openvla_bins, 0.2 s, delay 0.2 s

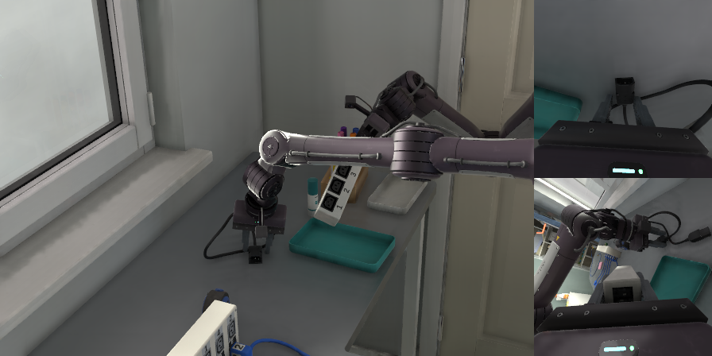R 166 -27 1610, -62 66 -42, -16 41 90, 46. L -23 152 1661, -8 72 69, -99 -11 0, 38. Camera 1690, -4 -89 -45

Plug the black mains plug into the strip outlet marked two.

128 128 128 128 128 128 83 136 129 127 127 128 118 87
